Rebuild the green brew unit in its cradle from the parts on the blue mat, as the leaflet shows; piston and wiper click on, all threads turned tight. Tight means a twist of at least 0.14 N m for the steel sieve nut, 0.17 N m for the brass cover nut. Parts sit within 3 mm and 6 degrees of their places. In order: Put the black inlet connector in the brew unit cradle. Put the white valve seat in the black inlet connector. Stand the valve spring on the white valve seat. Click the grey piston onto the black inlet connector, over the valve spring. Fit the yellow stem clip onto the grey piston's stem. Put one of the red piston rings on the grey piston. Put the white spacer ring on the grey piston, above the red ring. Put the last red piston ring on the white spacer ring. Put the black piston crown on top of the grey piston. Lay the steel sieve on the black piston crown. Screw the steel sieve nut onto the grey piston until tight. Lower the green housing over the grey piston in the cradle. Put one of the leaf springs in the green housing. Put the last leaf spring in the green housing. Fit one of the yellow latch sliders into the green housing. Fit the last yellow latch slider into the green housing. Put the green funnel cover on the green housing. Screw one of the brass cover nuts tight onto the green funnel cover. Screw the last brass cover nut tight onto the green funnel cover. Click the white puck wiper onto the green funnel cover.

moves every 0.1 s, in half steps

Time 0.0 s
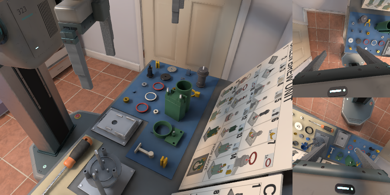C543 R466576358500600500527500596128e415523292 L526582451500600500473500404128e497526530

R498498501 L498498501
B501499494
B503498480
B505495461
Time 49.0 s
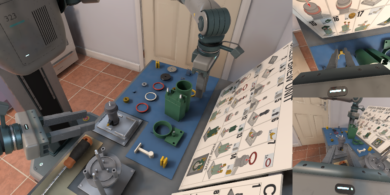C543 R452614350577535554558500418046e329568273 L543631389500600500448500415024e523560472

L499512502
hold
L499500502500500500476
hold
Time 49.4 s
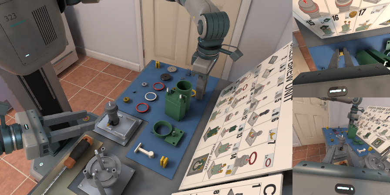C543 R452614350577535554558500418046e329568273 L543632389500600500448500415011e523561472

hold
hold
L499494504
L499476504
L499448504
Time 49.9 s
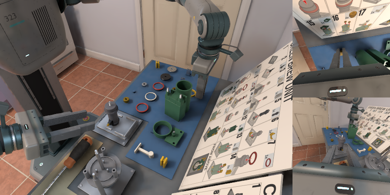C543 R452614350577535554558500418046e329568273 L543632389500600500448500415011e523560472

L499412502
L498386501
L492370500500494500500
L480368499500482500500
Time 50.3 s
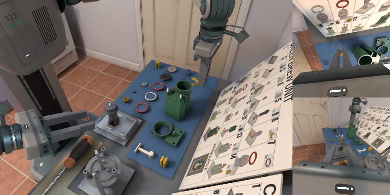C543 R452614350577535554558500418046e329568273 L543616389500600500448500414011e523552472

L454386494500456500500
L428414489500432500500
L409450483499414502500e492460490
L401476483499406502500
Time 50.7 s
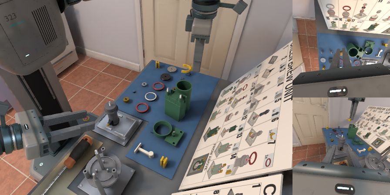C543 R452614350577535554558500418046e329568273 L533600387501600500478500402011e522543471

L401494483499402502500
L399502483499402502500
L401504483499402502500
L399504483499402502500
